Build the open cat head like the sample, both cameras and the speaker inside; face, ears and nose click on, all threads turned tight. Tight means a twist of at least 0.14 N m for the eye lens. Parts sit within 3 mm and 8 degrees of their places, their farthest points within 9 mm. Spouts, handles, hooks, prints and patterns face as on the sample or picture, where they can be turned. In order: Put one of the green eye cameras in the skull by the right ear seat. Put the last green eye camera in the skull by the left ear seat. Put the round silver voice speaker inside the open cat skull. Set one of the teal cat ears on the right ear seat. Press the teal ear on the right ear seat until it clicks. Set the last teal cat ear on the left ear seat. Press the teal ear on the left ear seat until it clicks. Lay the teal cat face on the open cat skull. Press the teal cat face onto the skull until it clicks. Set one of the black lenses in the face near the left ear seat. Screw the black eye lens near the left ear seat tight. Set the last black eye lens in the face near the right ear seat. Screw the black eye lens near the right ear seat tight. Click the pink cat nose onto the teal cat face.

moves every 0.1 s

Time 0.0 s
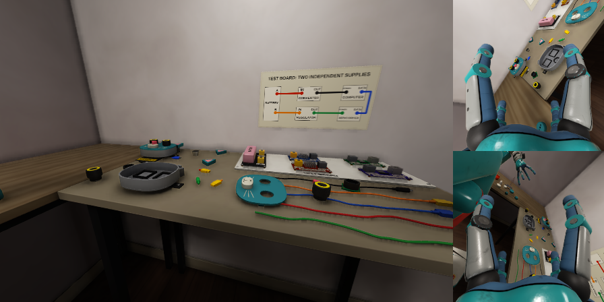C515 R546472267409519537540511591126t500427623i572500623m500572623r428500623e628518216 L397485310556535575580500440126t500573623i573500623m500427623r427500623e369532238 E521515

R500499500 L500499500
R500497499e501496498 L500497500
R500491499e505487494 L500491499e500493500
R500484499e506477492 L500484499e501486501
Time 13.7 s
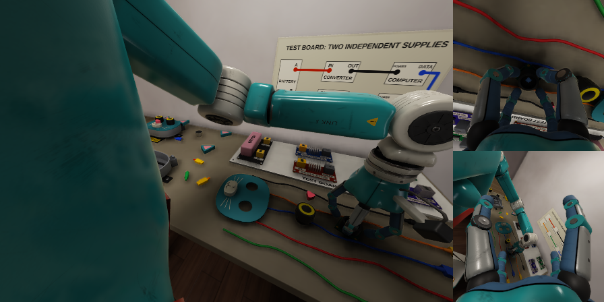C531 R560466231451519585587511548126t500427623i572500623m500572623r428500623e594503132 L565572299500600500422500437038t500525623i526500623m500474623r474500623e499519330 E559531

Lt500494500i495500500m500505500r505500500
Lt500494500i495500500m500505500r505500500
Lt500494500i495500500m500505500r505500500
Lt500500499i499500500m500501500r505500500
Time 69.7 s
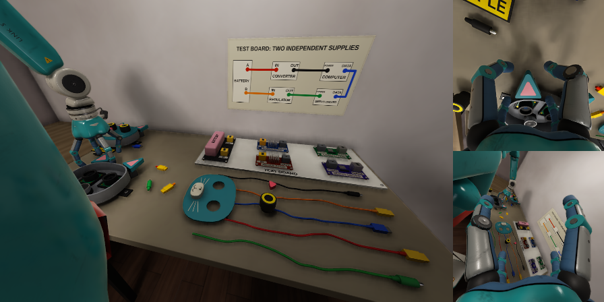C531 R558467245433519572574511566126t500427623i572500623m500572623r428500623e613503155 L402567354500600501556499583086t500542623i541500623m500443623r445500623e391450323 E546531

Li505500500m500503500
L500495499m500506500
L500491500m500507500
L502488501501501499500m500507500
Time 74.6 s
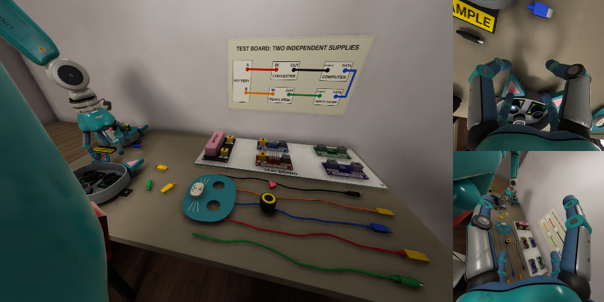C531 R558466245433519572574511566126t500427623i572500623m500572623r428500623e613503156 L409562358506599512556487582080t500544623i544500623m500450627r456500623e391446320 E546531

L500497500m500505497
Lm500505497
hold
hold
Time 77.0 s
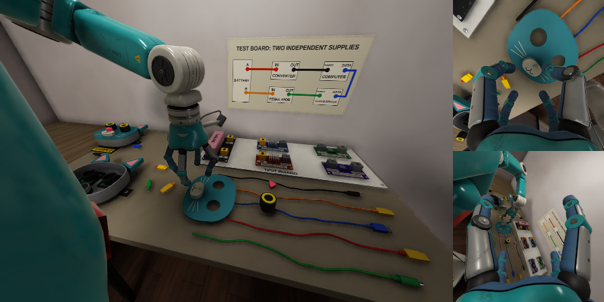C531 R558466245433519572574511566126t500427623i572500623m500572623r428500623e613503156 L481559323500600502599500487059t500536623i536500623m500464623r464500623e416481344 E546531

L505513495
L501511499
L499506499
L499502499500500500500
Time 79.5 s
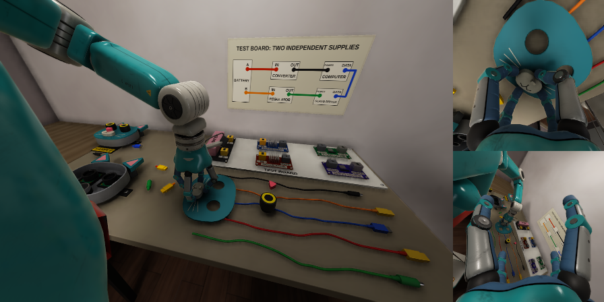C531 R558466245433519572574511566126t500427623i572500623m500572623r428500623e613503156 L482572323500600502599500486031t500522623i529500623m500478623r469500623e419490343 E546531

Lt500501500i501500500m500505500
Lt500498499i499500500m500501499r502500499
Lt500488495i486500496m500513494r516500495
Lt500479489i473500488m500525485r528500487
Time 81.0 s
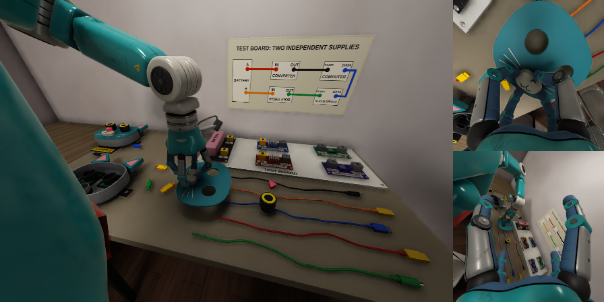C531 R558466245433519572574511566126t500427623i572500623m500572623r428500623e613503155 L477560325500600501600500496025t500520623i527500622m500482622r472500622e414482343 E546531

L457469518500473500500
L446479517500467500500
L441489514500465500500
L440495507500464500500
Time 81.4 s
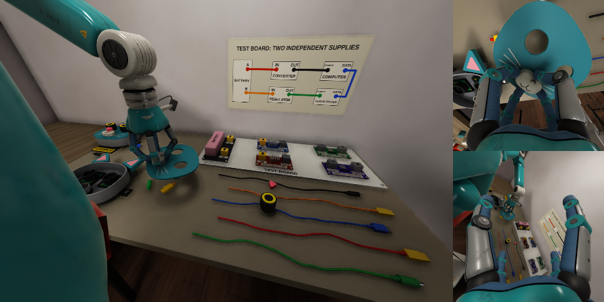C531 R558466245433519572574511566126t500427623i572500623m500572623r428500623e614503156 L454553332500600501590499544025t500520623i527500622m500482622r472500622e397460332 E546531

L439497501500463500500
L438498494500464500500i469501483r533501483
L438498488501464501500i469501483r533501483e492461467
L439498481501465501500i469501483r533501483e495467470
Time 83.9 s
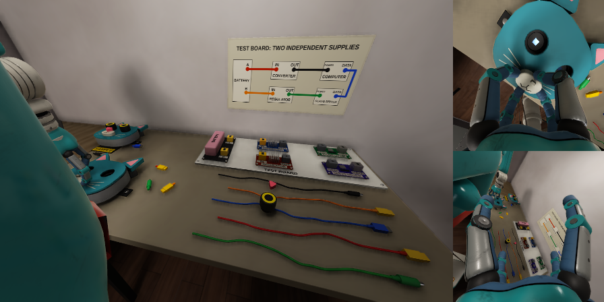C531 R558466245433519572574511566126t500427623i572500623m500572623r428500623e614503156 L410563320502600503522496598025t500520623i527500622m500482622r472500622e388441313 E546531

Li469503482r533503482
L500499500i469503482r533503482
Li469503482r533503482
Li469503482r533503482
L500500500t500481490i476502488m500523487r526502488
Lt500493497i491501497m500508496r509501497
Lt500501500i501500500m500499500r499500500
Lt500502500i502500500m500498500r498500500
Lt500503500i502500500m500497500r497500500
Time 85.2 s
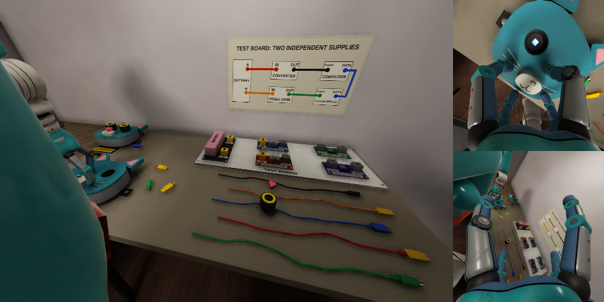C531 R558466245433519572574511566126t500427623i572500623m500572623r428500623e614503156 L410563320502600503522496598062t500539623i543500623m500463623r457500623e388441314 E546531

Li505500500r496500500
hold
hold
Li499500500
L499498499497500501500
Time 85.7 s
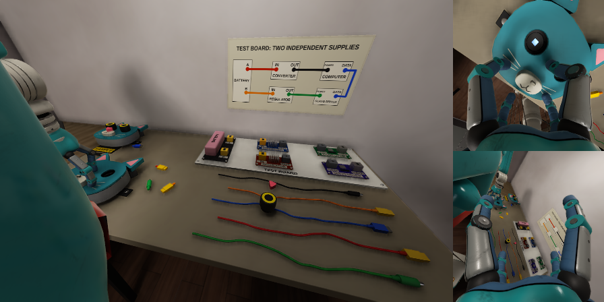C531 R558466245433519572574511566126t500427623i572500623m500572623r428500623e614503156 L410563320502600503522496598074t500544623i545500623m500456623r456500623e388441314 E546531

L499496498494500502500
L499495497491500503500
L499495496490500503500
L500499496491500501500
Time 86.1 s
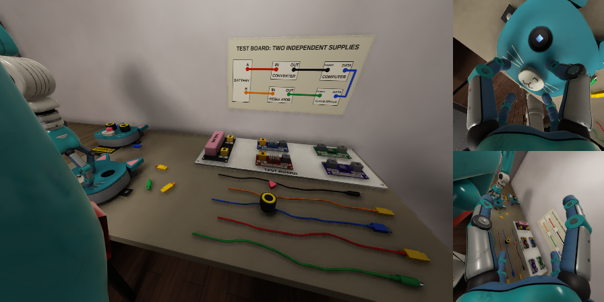C531 R558466245433519572574511566126t500427623i572500623m500572623r428500623e613503156 L410562319498600492522508597074t500544623i544500623m500456623r456500623e390440315 E546531

L500502497494500501500
L500506499
L500508499499500500500
L499511498t500501501
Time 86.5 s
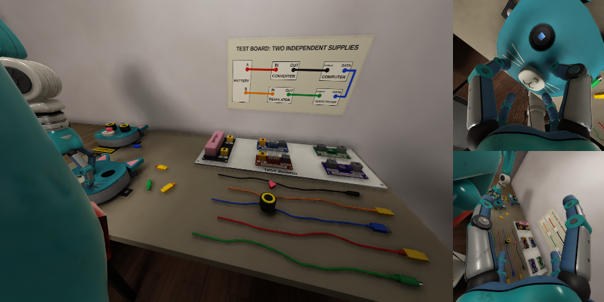C531 R558466245433519572574511566126t500427623i572500623m500572623r428500623e613503156 L410562319497599488521512597073t500542622i544500623m500456623r456500623e390441317 E546531

L499512498
L499512497t500503502
L499512496t500505503
L499511496t500506503
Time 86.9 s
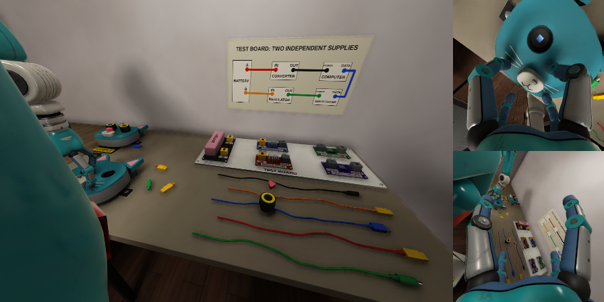C531 R558466245433519572574511566126t500427623i572500623m500572623r428500623e613503156 L410563320498600491522510597070t500540621i544500623m500456623r456500623e390442317 E546531

L499509496t500507504
L499504496t500508504
L499499496t500509503
L500495497t500508502
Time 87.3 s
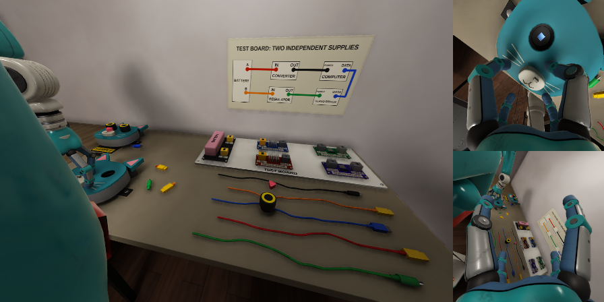C531 R558466245433519572574511566126t500427623i572500623m500572623r428500623e613503156 L410562319498599489522511597073t500543624i544500623m500456623r456500623e390441316 E546531

L500491499t500507501
L500491499t500501499
L500494499t500496498
hold
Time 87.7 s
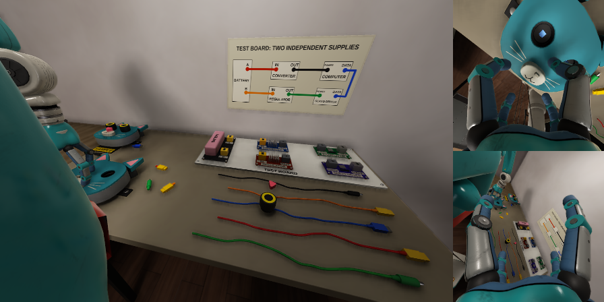C531 R558466245433519572574511566126t500427623i572500623m500572623r428500623e613503156 L410559318497599487522513597077t500547624i544500623m500456623r456500623e390438315 E546531

Lt500497499
hold
hold
L500496500
L499493500t500496500i496500500m500504500r504500500
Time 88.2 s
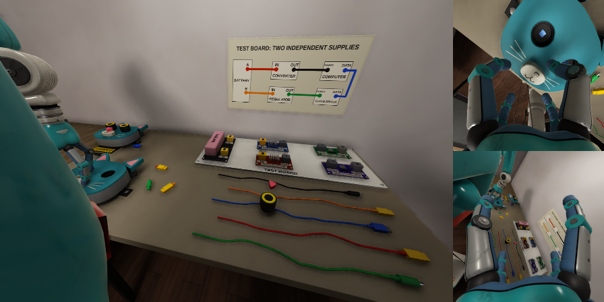C531 R558466245433519572574511566126t500427623i572500623m500572623r428500623e614503156 L410559318497599487521514597074t500544623i544500623m500456623r456500623e390438314 E546531

L497491500500498500500t500488500i488500500m500512500r512500500
L494491501501495501500t500488500i488500500m500512500r512500500
L483493505502487502500t500496499i494500499m500506499r506500499
L471496509504478503500t500485495i478500493m500522493r522500493
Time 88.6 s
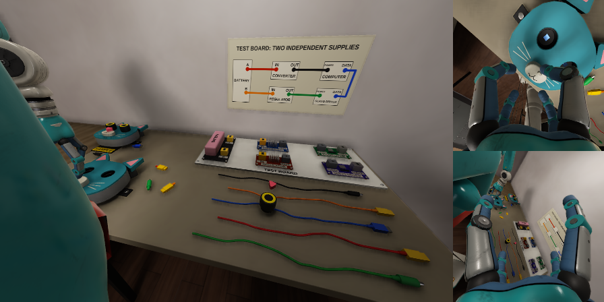C531 R558466245433519572574511566126t500427623i572500623m500572623r428500623e613503156 L408556319497599487516513598054t500534623i534500623m500466623r465500623e391434312 E546531

L460498512507470504500t500497499i496500499m500504499r503500499
L455499513511466506500t500486496i480500493m500519493r519500494
L457497512513467508500t500505503i507500503m500492503r493500503e496496491
L462495511514470508500e488499482
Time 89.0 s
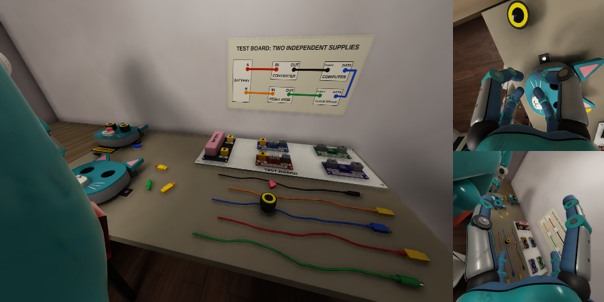C531 R558466245433519572574511566126t500427623i572500623m500572623r428500623e613503156 L389555325492600500465497594029t500523620i519500619m500480619r480500619e390432308 E546531

L467496510513474507500m500489504
L473497506508479503500
L479498505504483499500
L481499505503484498500
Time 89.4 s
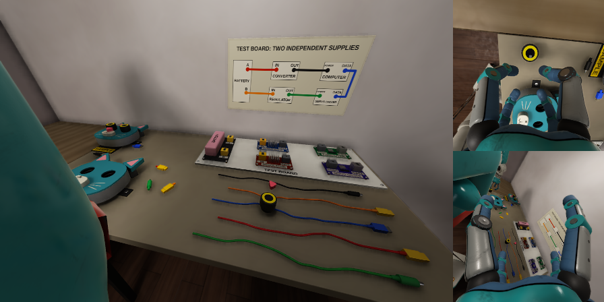C531 R558466245433519572574511566126t500427623i572500623m500572623r428500623e614503156 L377555328487599509437484576048t500531623i530500623m500470623r470500623e388432305 E546531

L482499505502485498500
L483499504501488498500e500503504
L488501504499492496500e492507496
L493503503498494494500e487509489
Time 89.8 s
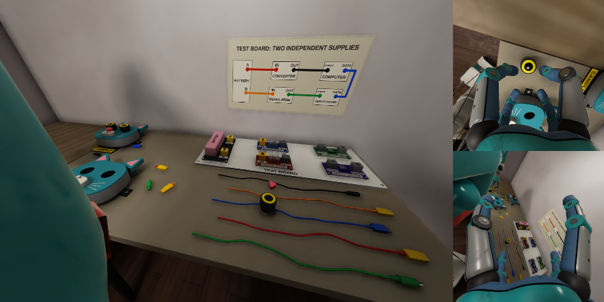C531 R558467245433519572574511566126t500427623i572500623m500572623r428500623e613503155 L370555330489599508424486564048t500531623i530500623m500470623r469500623e387434305 E546531

L494504502497494494500e487511489
L494503502497494494500e489511491
L494504502497495495500
L496508501498497496500
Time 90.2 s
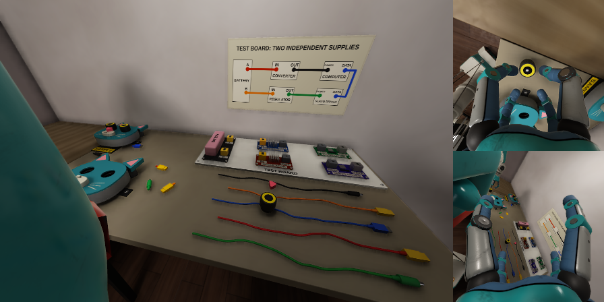C531 R558466245433519572574511566126t500427623i572500623m500572623r428500623e614503156 L367557331497600503418496557048t500531623i530500623m500470623r469500623e382438302 E546531

L498510500498499497500
L499508500
L500505500
hold
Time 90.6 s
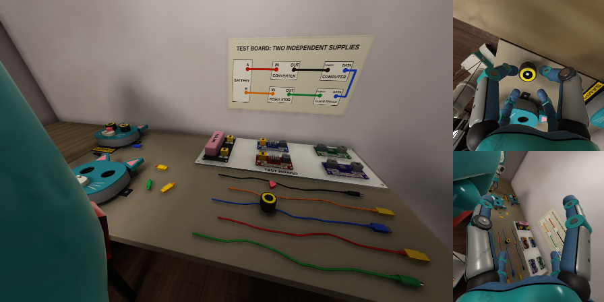C531 R558466245433519572574511566126t500427623i572500623m500572623r428500623e614503156 L367561331500600501418499557048t500531623i530500623m500470623r469500623e381442303 E546531

hold
L500503500
L500508500
L500513500500500501500
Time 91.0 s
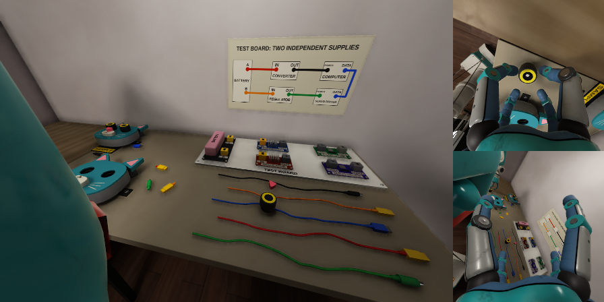C531 R558466245433519572574511566126t500427623i572500623m500572623r428500623e614503156 L367563331500600501418499557048t500531623i530500623m500470623r469500623e381443305 E546531

L500516499
L500513499e503510513
L500508500e505506513
Le504503509
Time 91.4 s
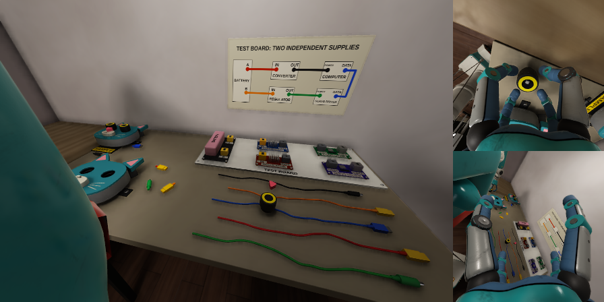C531 R558466245433519572574511566126t500427623i572500623m500572623r428500623e614503156 L367568331499600501417498556048t500531623i530500623m500470623r469500623e382447310 E546531

hold
hold
Lt500495499i496500500m500504500r503500500
Lt500494499i495500500r504500500
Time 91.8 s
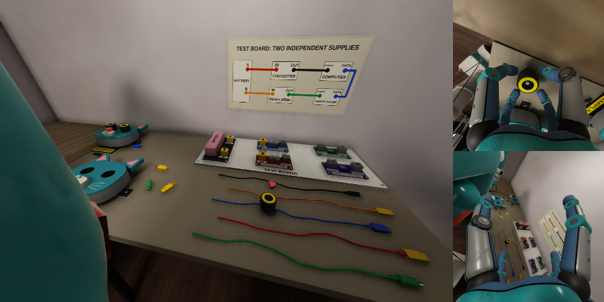C531 R558466245433519572574511566126t500427623i572500623m500572623r428500623e613503156 L367569331499600501418498557046t500530623i530500623m500470623r470500623e383448311 E546531

Lt500495500m500505500r504500500
Lt500496500i495500500m500505500r504500500
Lt500496500i495500500m500505500r504500500
Lt500495500i495500500m500505500r504500500
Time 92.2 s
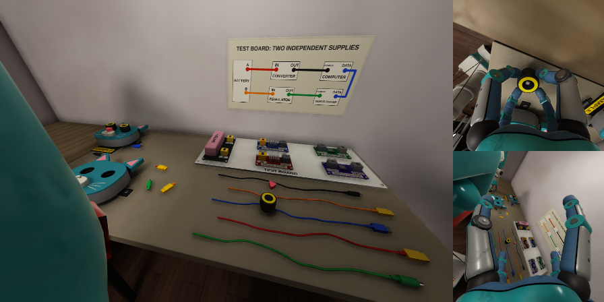C531 R558466245433519572574511566126t500427623i572500623m500572623r428500623e613503156 L367569331499600501418498556036t500524623i525500623m500475623r474500623e383448311 E546531

Lt500500501i499500500m500501500r504500500
Lt500501500r504500500
L500500500t500496499i494500498m500506498r504500499
Lt500489495i485500494m500514494r511500495
Lt500489495i484500493m500516493r514500493
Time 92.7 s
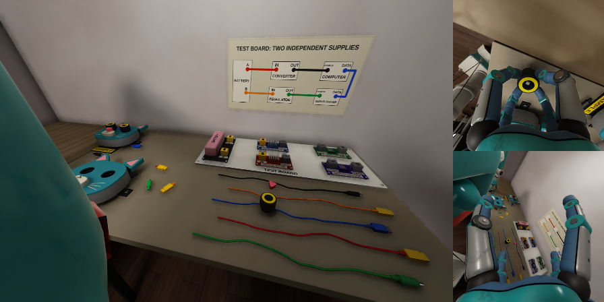C531 R558466245433519572574511566126t500427623i572500623m500572623r428500623e613503156 L367569331499600501417498556032t500522623i523500623m500477623r477500623e383448311 E546531

Lt500489495i484500493m500516493
Lt500490496
hold
hold
L500492499
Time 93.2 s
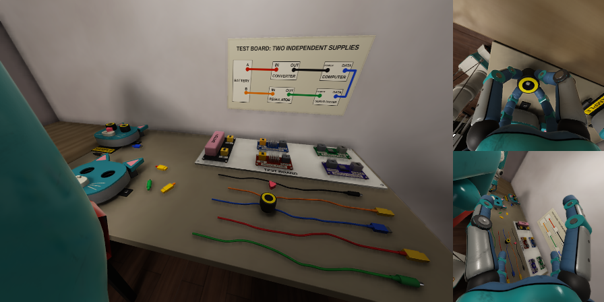C531 R558466245433519572574511566126t500427623i572500623m500572623r428500623e613503156 L367569331499600501418498556031t500522623i522500623m500478623r478500622e383448311 E546531

L500484499501499500500
L502477499503497503500
L505473499505494505500
L508473500506492506500t500488495i482500492m500518492r516500493
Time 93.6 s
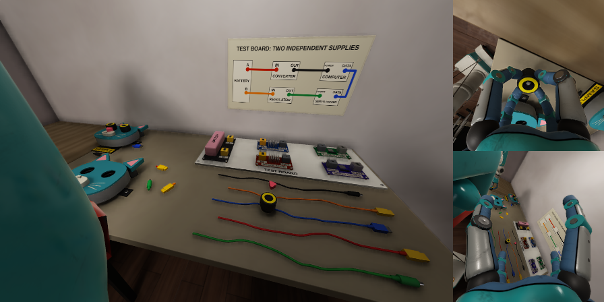C531 R558466245433519572574511566126t500427623i572500623m500572623r428500623e614503156 L368561331494600505415492552031t500522623i522500623m500478623r478500622e385439308 E546531

L512476502507489505500t500486494i480500491m500520491r518500492
L516480502508486504500
L517481502508485503500
L518482502507483502500t500487494
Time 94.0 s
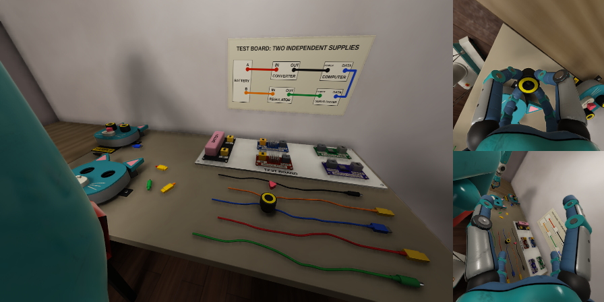C531 R558466245433519572574511566126t500427623i572500623m500572623r428500623e613503156 L374551332486598515408482534030t500522623i522500623m500478623r478500622e396429313 E546531

L526484503507475498500
L536488504506467493500
L542493505501464489500
L542497504496464486500
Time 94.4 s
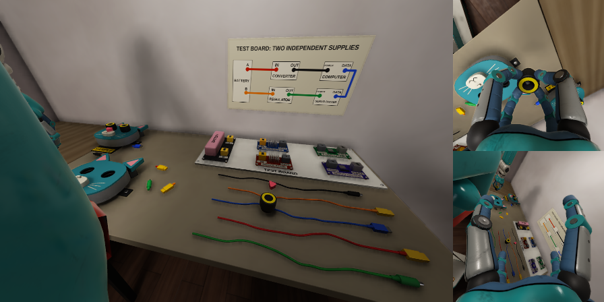C531 R558466245433519572574511566126t500427623i572500623m500572623r428500623e613503156 L388547334488598516401489490030t500522623i522500623m500478623r478500622e406424315 E546531

L539500503493466487500
L534501502493470490500
L524505501495479494500
L514510500497488497500
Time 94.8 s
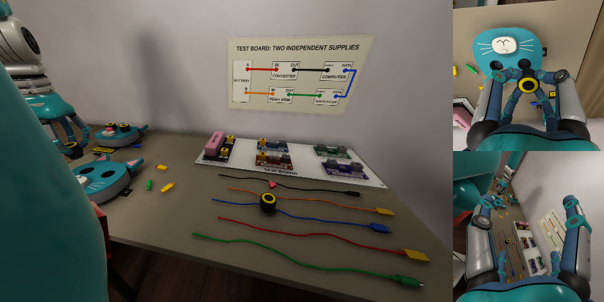C531 R558466245433519572574511566126t500427623i572500623m500572623r428500623e613503156 L403548335498600504413501450030t500522623i522500623m500478623r478500622e411424319 E546531

L505513500498495498500
L501514500
L500511500
L499507499
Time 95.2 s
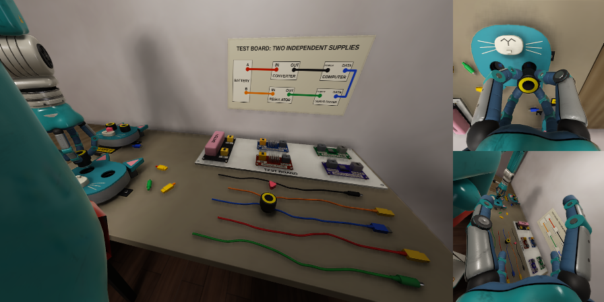C531 R558466245433519572574511566126t500427623i572500623m500572623r428500623e614503155 L405554335500600502416501446030t500522623i522500623m500478623r478500622e410430323 E546531

L499503499
hold
hold
L500501499500500501500
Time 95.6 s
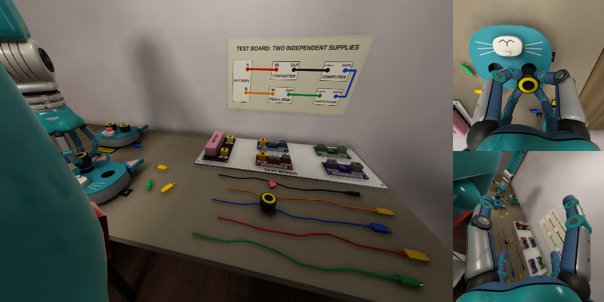C531 R558466245433519572574511566126t500427623i572500623m500572623r428500623e613503156 L405555335500600502416501446030t500522623i522500623m500478623r478500622e409431324 E546531

L499504499i480499490m499520491r517499492
L499506499500500501500i480499490m499520490r517499492
L499506499i480499490m499520490r517499492
L499506499i480499490m499520491r517499492
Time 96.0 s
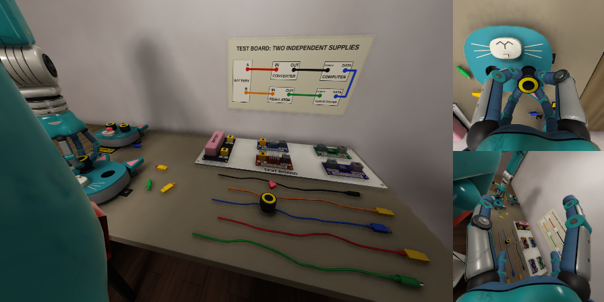C531 R558466245433519572574511566126t500427623i572500623m500572623r428500623e613503156 L405558334499600502416500446030t500522623i522500623m500478623r478500622e409433325 E546531

L500506500i480499490m499520491r517499492
L500505499i480499490m499520491r517499492
L500503499500502500500i480499490m498520490r517499492
L500500500500512500500m498520491r517499493
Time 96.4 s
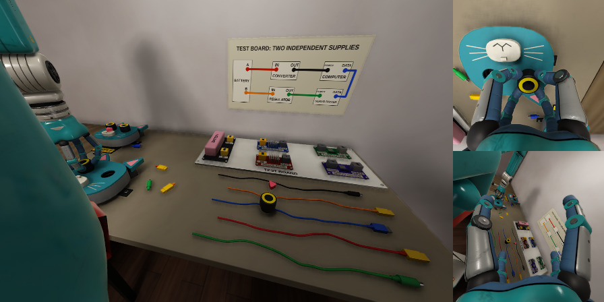C531 R558466245433519572574511566126t500427623i572500623m500572623r428500623e613503156 L405560334499600502415500447030t500522623i522500623m500478623r478500622e408435327 E546531

L500500500500525501500i480499491m498520491r517499493
L499500500499539501500i480499491m498520491r518499492
L499499499499548500500i480499491m498520491r518499492
L499500499499553500500i480499491m498520491r518499492
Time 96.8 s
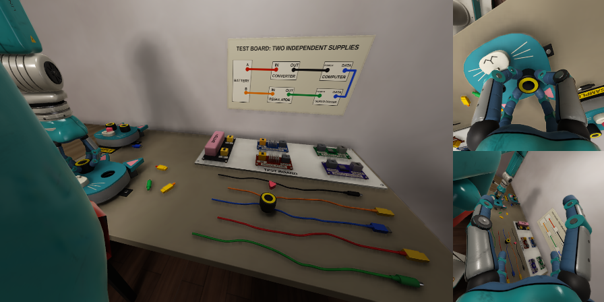C531 R558466245433519572574511566126t500427623i572500623m500572623r428500623e613503155 L405560334498600501400498497030t500522623i522500623m500478623r478500622e409435327 E546531

L499500499499554500500i480499490m498520490r518499492
L499499499499554500500i480499491m498520491r518499492
L499500499499554500500i480499491m498520491r518499492
L499500499499553500500i480499490m498520490r518499492
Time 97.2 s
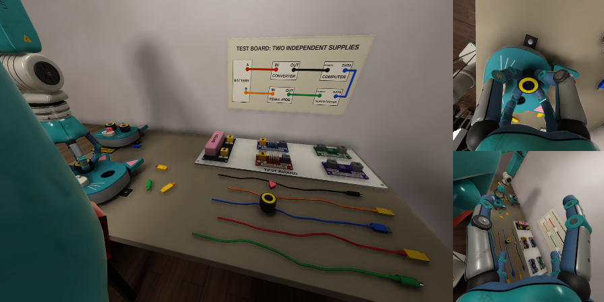C531 R558466245433519572574511566126t500427623i572500623m500572623r428500623e613503156 L405561334498600501428498570030t500522623i522500623m500478623r478500622e409436327 E546531

L498499499499553501500i480499490m498520490r518499492
L498499499499553501500i480499491m498520491r517499493
L499499499499553500500i480499491m498520491r518499492
L499499500499553500500i480499490m498520491r518499492
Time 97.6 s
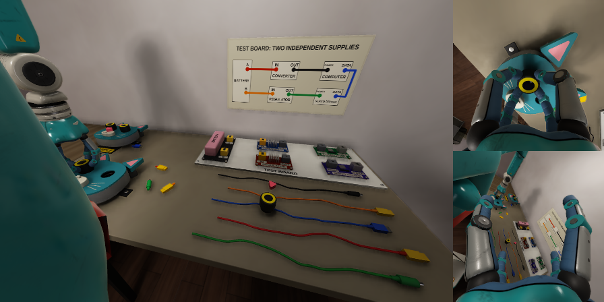C531 R558466245433519572574511566126t500427623i572500623m500572623r428500623e613503155 L405561334498600501500499600030t500522623i522500623m500478623r478500622e411435328 E546531

L498499500499553500500i480499490m498520490r517499492
L498499500499553501500i480499490m498520490r517499492
L498500500499554501500i480499490m498520490r517499492
L498500500499554500500i480499490m497520490r517499492e512502506
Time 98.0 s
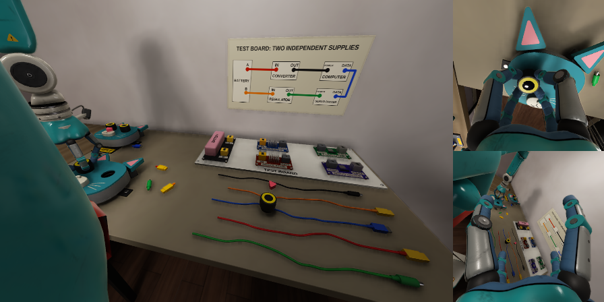C531 R558466245433519572574511566126t500427623i572500623m500572623r428500623e613503156 L405561334498600502572501570030t500522623i522500623m500478623r478500622e414436330 E546531

L498499500499553500500i480499491m497520491r517499493e504501502
L498499500499553501500i480499490m497520490r517499492e499501500
L498499500499553501500i480499490m497520490r517499492e499501500
L498499500499553501500i480499490m497520490r517499492e499501500
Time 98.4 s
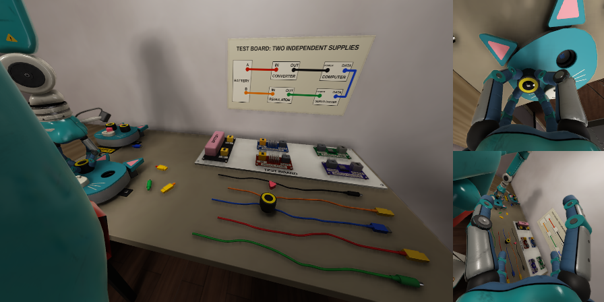C531 R558466245433519572574511566126t500427623i572500623m500572623r428500623e613503156 L405561334498600502600502497030t500522623i522500623m500478623r478500622e415436330 E546531

L498499500499552501500i480499490m497520490r517499492
L498499500499543501500i480499490m497520490r517499492e501501501
L498499500499532501500i480499490m497520490r517499492
L498499500500518500500i480499490m497520490r517499492
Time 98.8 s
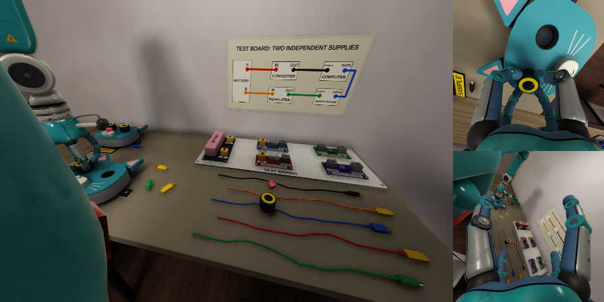C531 R558467245433519572574511566126t500427623i572500623m500572623r428500623e613503155 L405561334498600502581503442030t500522623i522500623m500478623r478500622e415436330 E546531

Li480499490m497520490r517499492
Li480499490m497520490r517499492
Li480499490m497520490r517499492
Lt500490495i485499493m498516493r513499494
L498500500500497501500t500497498i495500498m499505498r505500498
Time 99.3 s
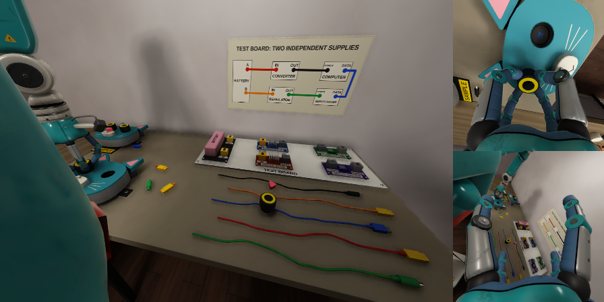C531 R558467245433519572574511566126t500427623i572500623m500572623r428500623e613503156 L405561334498600502574503433030t500522623i522500623m500478623r478500622e416436330 E546531

L498500500500495501500t500501500i501500500m500499500r499500500
L498499500500494500500t500502500i502500500m500498500r498500500
L498499500500491500500t500503500i503500500m500497500r497500500
L498500500500482500500r497500500
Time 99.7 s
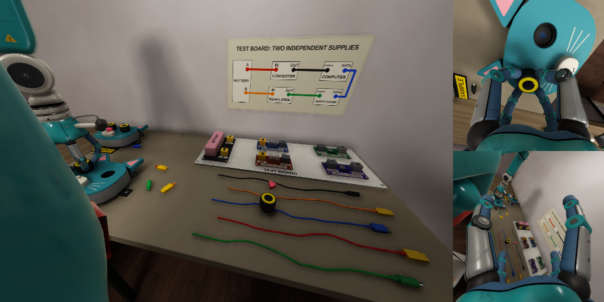C531 R558467245433519572574511566126t500427623i572500623m500572623r428500623e613503156 L405561334498600502580503440036t500525623i525500623m500476623r476500622e415436330 E546531

L499499500500472500500t500502500m500498500r499500500
L500499501501460500500
L500499500501451500500
L501499500501446500500
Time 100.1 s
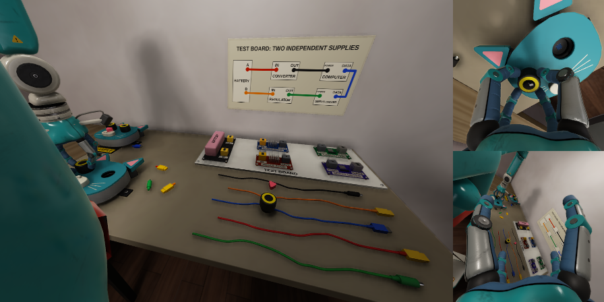C531 R558467245433519572574511566126t500427623i572500623m500572623r428500623e613503156 L404561334497600501600503491039t500527623i526500623m500474623r474500622e412436329 E546531

L501499500502445499500
L500499500502446500500i501500500r499500500
L500498499501445500500m500499500
L500498500501445499500
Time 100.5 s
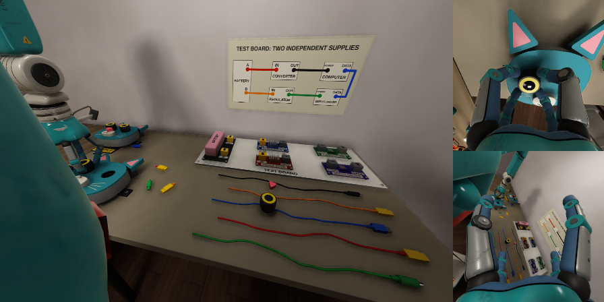C531 R558466245433519572574511566126t500427623i572500623m500572623r428500623e613503156 L405561334497600502574501567040t500527623i527500623m500474623r474500622e411436328 E546531

L500499500501446499500t500501500r499500500
L499499500501446500500
L500499500501446500500
L501499500501445500500
